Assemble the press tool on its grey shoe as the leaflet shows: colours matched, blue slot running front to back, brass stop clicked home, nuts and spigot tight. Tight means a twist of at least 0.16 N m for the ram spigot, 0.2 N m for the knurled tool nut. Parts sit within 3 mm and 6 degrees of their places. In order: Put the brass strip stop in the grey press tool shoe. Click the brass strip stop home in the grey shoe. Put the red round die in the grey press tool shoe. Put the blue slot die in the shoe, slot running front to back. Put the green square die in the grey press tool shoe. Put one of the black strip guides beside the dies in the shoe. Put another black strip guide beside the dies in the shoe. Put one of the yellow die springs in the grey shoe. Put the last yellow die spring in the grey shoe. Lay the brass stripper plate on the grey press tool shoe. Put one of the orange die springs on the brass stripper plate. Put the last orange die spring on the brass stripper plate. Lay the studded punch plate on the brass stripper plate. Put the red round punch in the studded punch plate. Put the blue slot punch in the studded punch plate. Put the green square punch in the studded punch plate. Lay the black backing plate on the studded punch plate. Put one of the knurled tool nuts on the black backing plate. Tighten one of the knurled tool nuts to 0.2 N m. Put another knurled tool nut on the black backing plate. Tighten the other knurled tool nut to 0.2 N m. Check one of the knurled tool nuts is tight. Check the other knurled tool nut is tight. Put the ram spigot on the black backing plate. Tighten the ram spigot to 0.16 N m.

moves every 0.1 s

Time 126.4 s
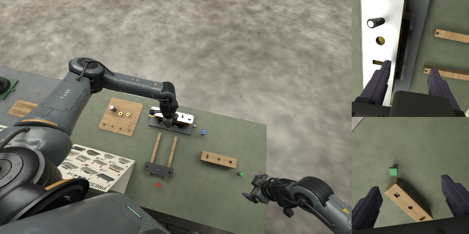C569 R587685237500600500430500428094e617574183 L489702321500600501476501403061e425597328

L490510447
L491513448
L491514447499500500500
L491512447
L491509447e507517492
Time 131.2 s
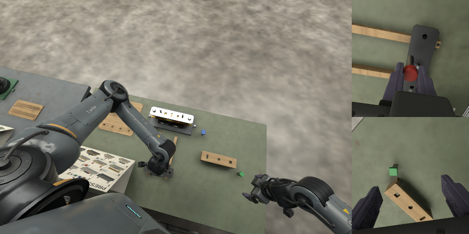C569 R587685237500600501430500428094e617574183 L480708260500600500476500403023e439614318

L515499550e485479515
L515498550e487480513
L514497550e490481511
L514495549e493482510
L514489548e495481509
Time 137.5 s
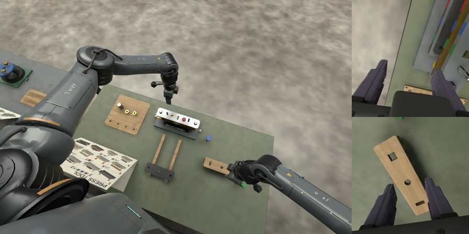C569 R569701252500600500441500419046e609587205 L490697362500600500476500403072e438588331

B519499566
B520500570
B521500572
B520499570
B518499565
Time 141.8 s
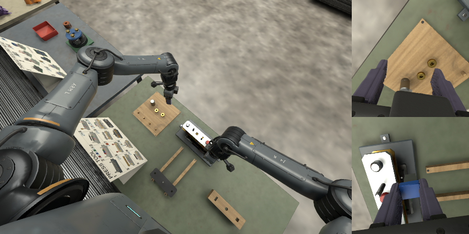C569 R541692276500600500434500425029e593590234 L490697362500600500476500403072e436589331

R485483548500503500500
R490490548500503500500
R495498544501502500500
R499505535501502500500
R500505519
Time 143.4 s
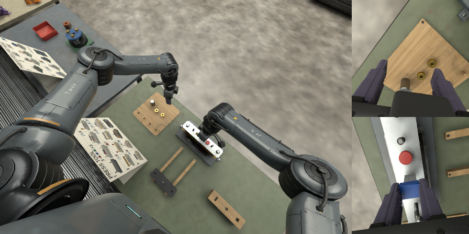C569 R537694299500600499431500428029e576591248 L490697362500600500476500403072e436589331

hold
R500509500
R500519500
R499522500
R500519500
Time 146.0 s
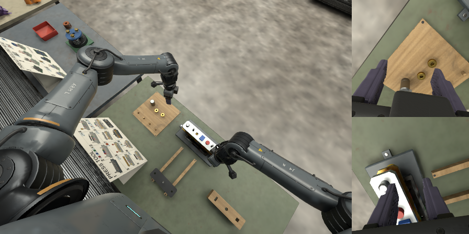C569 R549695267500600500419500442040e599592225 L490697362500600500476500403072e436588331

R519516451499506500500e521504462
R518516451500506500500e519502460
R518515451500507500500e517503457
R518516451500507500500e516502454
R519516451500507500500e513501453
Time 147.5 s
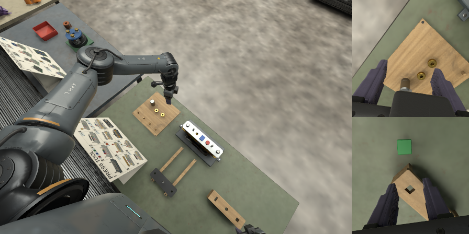C569 R579710184500600500403500477040e608581145 L490697362500600500476500403072e436588331

R514500464500504500500
R509500479500503500500
R503500491
hold
hold
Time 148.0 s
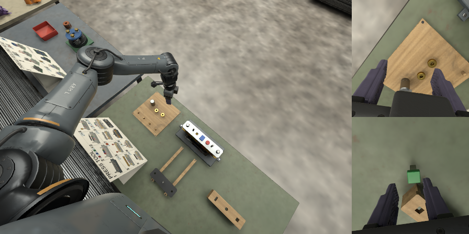C569 R583710174500600499402500482040e605576138 L490697362500600500476500403072e436588331

hold
R498513498501505500500
R495525497501509500500
R494527498500507500500
R497521500e501518510
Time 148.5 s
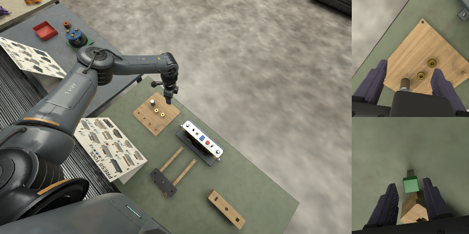C569 R582718173500600500400500491040e607582143 L490697362500600500476500403072e436588331

R500512500
hold
hold
R500500500500500500460
hold
hold
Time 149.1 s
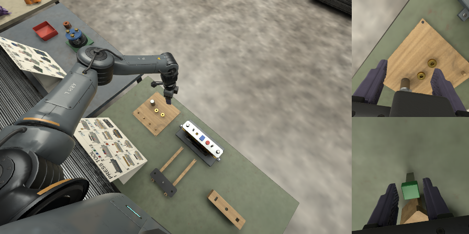C569 R582722173500600500400500491040e607585144 L490697362500600500476500403072e436588331

hold
hold
hold
hold
hold
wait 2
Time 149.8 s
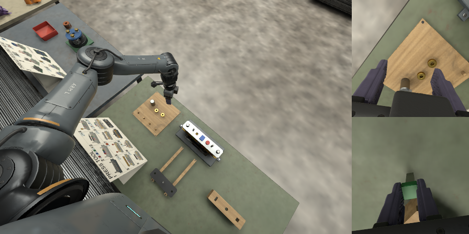C569 R582722173500600500400500491023e607585144 L490697362500600500476500403072e436588331

R490493506500498500500
R479487513500496500500
R469487522500495500500
R462488529500494500500
R461486534500493500500
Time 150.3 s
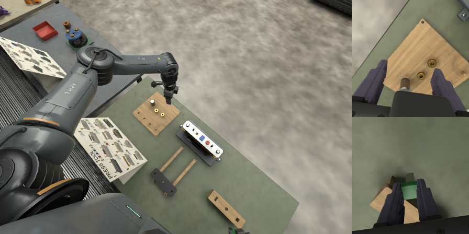C569 R567715184500600500402500482023e608588148 L490697362500600500476500403072e436588331

R463482536500493500500
R468479538500493500500e505517533
R471479540500493500500e505518541
R475484544500493500500e502522550
R476489546500493500500e498525557
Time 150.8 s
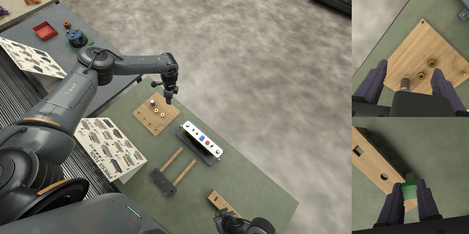C569 R551706206500600500405500469023e610598167 L490697362500600500476500403072e436589331

R479494549500493500500e494523561
R482498551500493500500
R486499552500493500500
R488500552499493500500
R490499553500493500500
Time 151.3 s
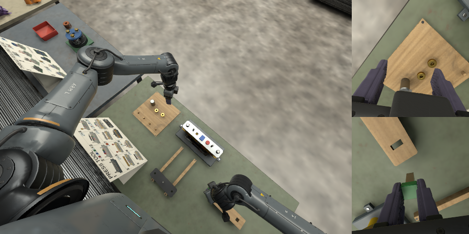C569 R542705234500600500410500457023e604608198 L490697362500600500476500403072e436588331

R491498554500493500500
R493496553500493500500e484497543
R493492552500493500500e484493541
R494486551501493500500
R494481550501493500500e485482539
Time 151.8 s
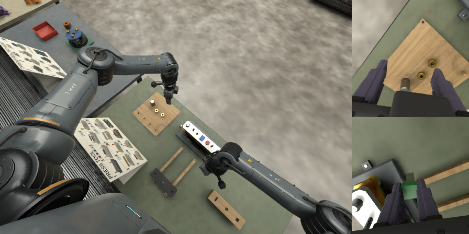C569 R538700263500600500417500445023e595606221 L490697362500600500476500403072e436588331

R494477548500493500500e485472542
R494474548500493500500e484466542
R494475548500493500500e481472536
R492478548500493500500e477473534
R489486549500493500500e470476534
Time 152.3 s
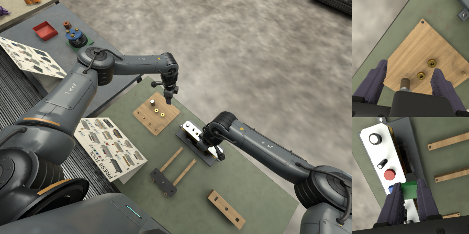C569 R534688289500600500425500434023e585591242 L490697362500600500476500403072e436588331

R488495550501493500500e465487531
R488504542501494500500
R490508531501495500500
R495506516
R499502505
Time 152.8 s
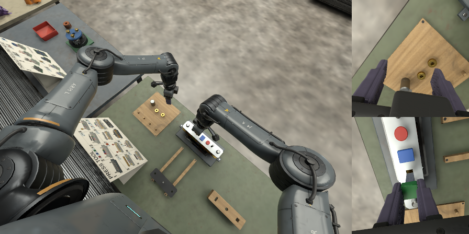C569 R530690306500600500431500428023e569588253 L490697362500600500476500403072e436588331

hold
hold
R499506500500500499500
R499512500
R499511500499500499500
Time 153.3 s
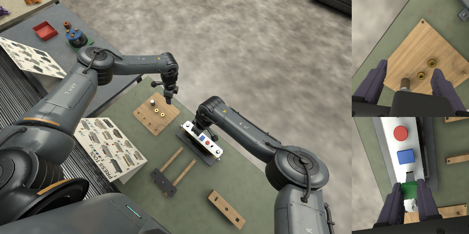C569 R529693306501600500431501428023e568590253 L490697362500600500476500403072e436588331

R501507500
hold
hold
hold
hold
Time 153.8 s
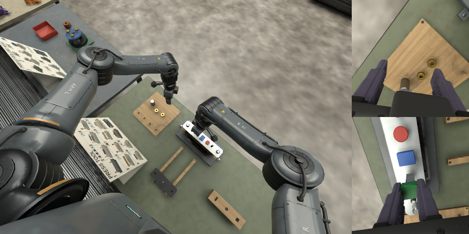C569 R530694306501600500431501428023e567591254 L490697362500600500476500403072e436588331

R500509500
R500519500
R499522500
R500519500
R500515500
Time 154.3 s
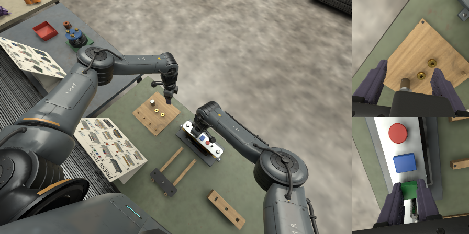C569 R530704306501600500431501428023e563596253 L490697362500600500476500403072e436588331

R500510500
R500505500
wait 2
R500501500500500500510
R500501500500500500506
hold
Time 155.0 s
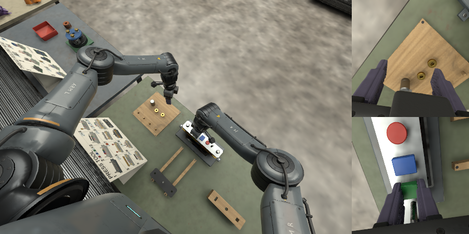C569 R530706306501600500431501428023e562598253 L490697362500600500476500403072e436588331

hold
hold
hold
R501493499 L500501493500501500500
R502479497 L498504480500502500500
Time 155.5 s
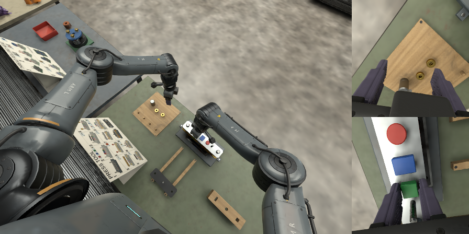C569 R530705306501600500431501428029e563597253 L490697361500600500475500403072e435588331

R506474486e526484494 L497509466500504500500
R513481467e539486485 L497512457500505500500
R519489453e546490476 L497514451500506500500
R521491449 L496515450500506500500
R519495450 L496515451500506500500
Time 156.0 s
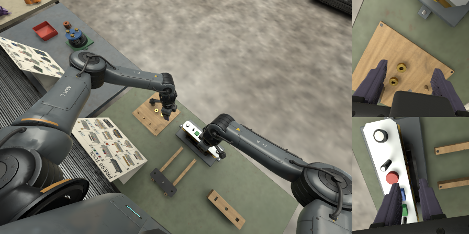C569 R538695285501600500431501428029e583591244 L488704335500600501465501406072e428592330

R519504451 L496515451499506500500
R519511451 L496515451499506500500
R519514451e526504467 L496515451500506500500e502511496
R519515452e525503466 L496515451500506500500e505511496
R520514452e523502465 L497514452500506500500
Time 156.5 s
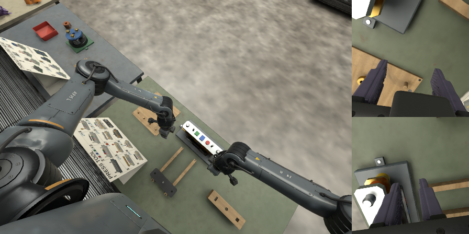C569 R549701259501600500431501428029e599593225 L486712308500600500455500411072e427599327

R519512450e523501461 L496513450499506500500
R519509450500500501500e522499457 L496511450499506500500
R520506450e520496455 L496508450500506500500
R521502450 L496505449500507500500
R518501456 L496503449500507500500
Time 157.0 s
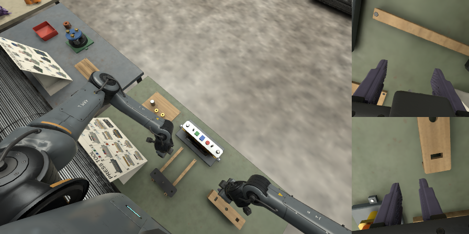C569 R559704231501600500431500428029e610591201 L483717281500600500444500417072e433608323

R513501465e509499457 L496502449500506500500
R508500478e504502468 L496501450500506500500
R504500490e501502484 L496500449500506500500
L496499450500506500500
L496500450500506500500
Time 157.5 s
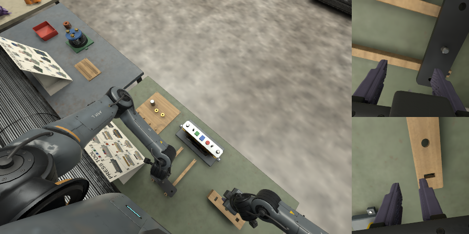C569 R562705223500600500431500428029e613591187 L481717253500600500435500424072e442619314

L496500454500505501500e523520477
L497500464500504501500e520514481
L499500479500503500500
L499500492
hold
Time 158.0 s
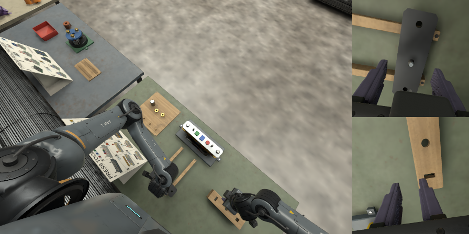C569 R562705223500600500431500428029e613591188 L480717239500600500431500428072e450626306

hold
hold
L499513500
L499525500
L499526499
L500521499
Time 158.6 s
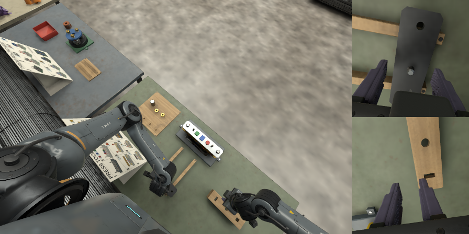C569 R562705223500600500431500428029e613591188 L480726239500600500431500428072e449628304

L500512500
hold
hold
L500500500500500500460
L500500500500500500460
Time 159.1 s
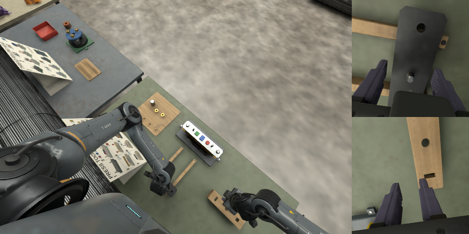C569 R562705223500600500431500428029e613591188 L480729239500600500431500428072e449629303

L500500500500500500460
L500500500500500500460
L500500500500500500460
L500500500500500500490
L500500500500500500490
L500500500500500500490
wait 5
L507493508
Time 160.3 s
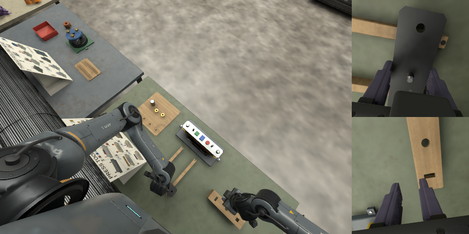C569 R562705223500600500431500428029e613591188 L480729239500600500431500428056e449629303

L515485516e506489511
L525479526e510484514
L530474530e510481515
L530469530e510479516
L528466528e510478516
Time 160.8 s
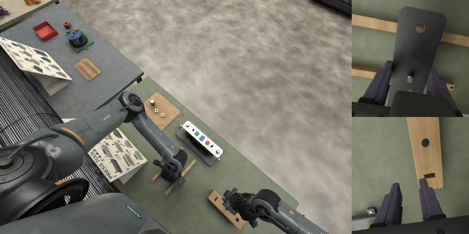C569 R562705223500600500431500428029e613591188 L494716254500600500431500428056e453620310

L525464527e510478515
L524462526e509476514
L525462526e514469515
L525463526e522457517
L526465527e522454516
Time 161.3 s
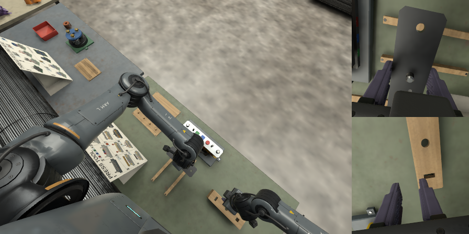C569 R562705223500600500431500428029e613591188 L507697268500600500431500428056e461604319

L527469528e514464511
L524479525e506479506
L518489519e503488503
L510494510e502494501
Le500498501
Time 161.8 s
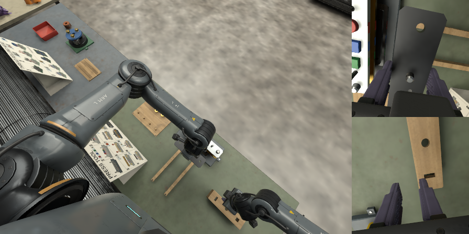C569 R562705223500600500431500428029e613591188 L516689277500600500431500428056e465593322

hold
hold
L510498512
L522499524
L532498534e510491498
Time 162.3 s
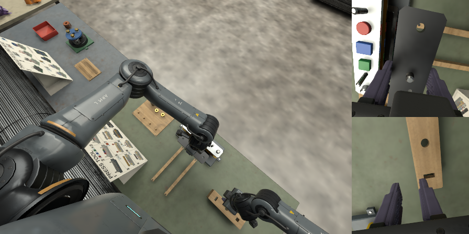C569 R562705223500600500431500428029e613591188 L522690284499600500431499428056e466593321

L536498537e514491496
R500500500 L534499537500500499500e514493495
L530501532e515496493
L519506521e512500493
L508511509e508505494
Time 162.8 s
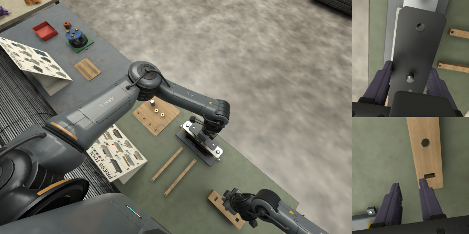C569 R562705223501600500431500428029e613591188 L537693299500600499431500428056e473591318

L501513501e503507496
L499512500e501507497
L500514500e502507496
L500517501
L499511500
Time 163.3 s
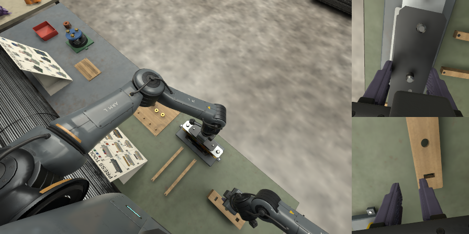C569 R562705223500600500431500428029e613591188 L537703299500600499431500428056e475595315

L499502500
hold
hold
L500501501500500500510
L500501501500500500505
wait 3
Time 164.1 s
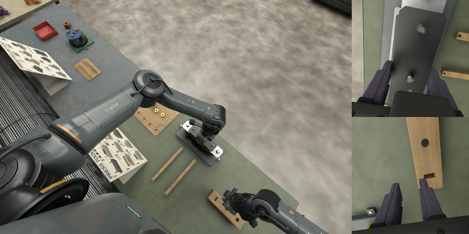C569 R562705223500600500431500428029e613591188 L537703299500600500431500428064e475596315

hold
L499497499
L500484499500497500500
L499471501500493500500
L495468505500488500500
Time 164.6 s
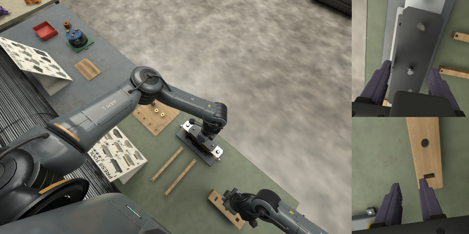C569 R562705223500600500431500428029e613591188 L537696299501600500435500424061e473593317

L488474509500484501477
L477491517500482501500
L467509524500481500500e467503515
L461516527499481500500
L461514529500481500500
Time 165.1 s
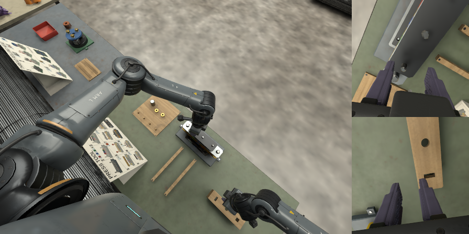C569 R562705223500600500431500428029e613591188 L523694310500600500464500407044e459592325

L462512529500481500500
L460511528500481500500
L461514528500481500500
L463519528500482500500e467504503
L464521527500482500500e471504501
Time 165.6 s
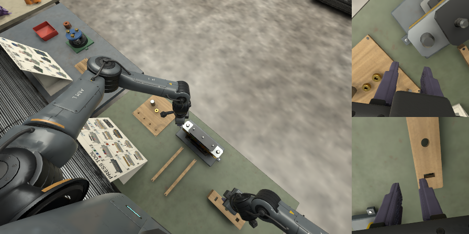C569 R562705223500600500431500428029e613591188 L502702326500600500499500400038e438595328

L464522526500481500500e472507499
L464524526500481500500e475509497
L465525526500481500500e478509496
L465523527500481500500e480508496
L463520527500481500500e481507496
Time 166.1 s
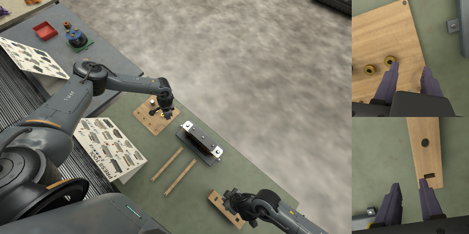C569 R562705223500600500431500428029e613591188 L484713339500600500531499405038e425600327

L462516528501481500500e480504496
L462511528501482500500e481502496
L467506524500485500500e484500497
L475502519500488500500
L487501511500493500500
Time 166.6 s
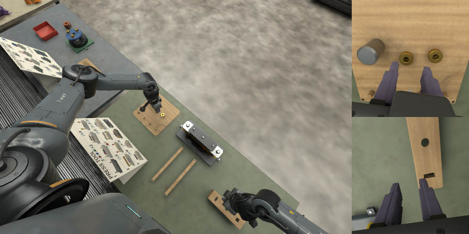C569 R562705223500600500431500428029e613591188 L464720354500600500562500421038e416601325

hold
hold
hold
hold
hold
L500500499
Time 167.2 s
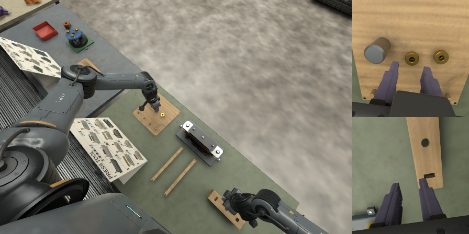C569 R562705223500600500431500428029e613591188 L463720355500600500563500423038e416601325

hold
hold
hold
L502512501
L504524502
L504527500
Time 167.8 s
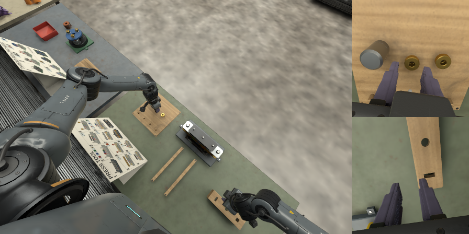C569 R562705223500600500431500428029e613591188 L464725355500600500563500423038e420604324

L502521500
L499512500501500500500
hold
hold
L500500500500500500462
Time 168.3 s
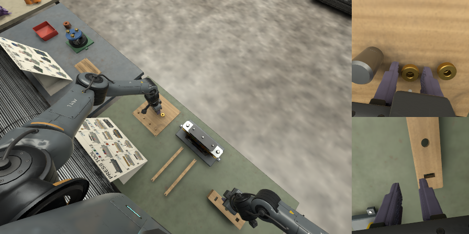C569 R562705223500600500431500428029e613591188 L464731355500600500563500423038e423608322

hold
hold
hold
hold
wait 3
L503486497
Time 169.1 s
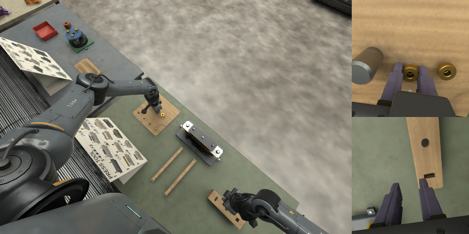C569 R562705223500600500431500428029e613591188 L464731355500600500563500423026e423608322

L508475492500499500500
L519478482e494488506
L530489469500499500500e505497503
L535496461500498500500e510504499
L533498458e512507497
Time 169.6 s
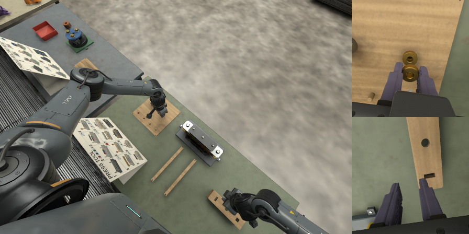C569 R562704223500600500431500428029e613591188 L476722342500600501565500424026e422605324

L530497458499499500500e512508497
L529496457499499500500e513508497
L527492457500498500500e513507497
L527488457500498500500e515506497
L528487458e519506496
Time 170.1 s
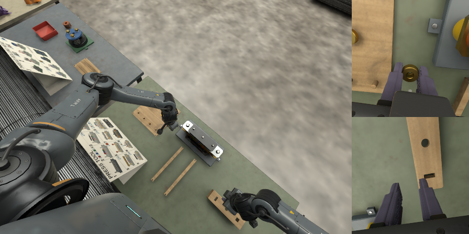C569 R562704223500600500431500428029e613591188 L491719318500600500567500426026e429609323

L530487459500499500500e523507495
L531484461500498500500e526506495
L531481464e529504495
L533477469500499500500e532501495
L535475472500498500500e535499494
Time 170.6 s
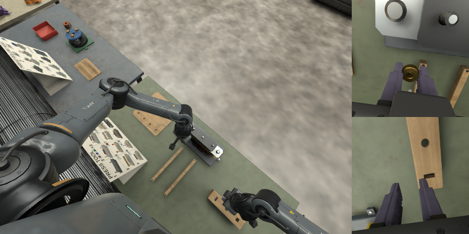C569 R562704223500600500431500428029e613591188 L508709298501600501569500428026e444611320

L538474475
L540474478499499500500e543489493
L543475484e547480493
L545478489500499500500e549474491
L548483494500498500500e546478486
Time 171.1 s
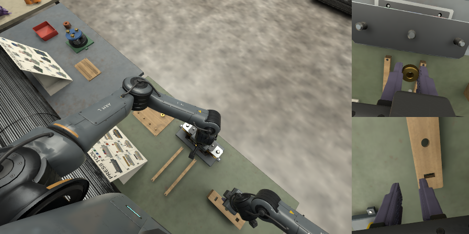C569 R562705223500600500431500428029e613591188 L531696287500600500571500429026e467604315

L548486497500498500500e542486480
L540490500e533491481
L529494502
L515498502
hold
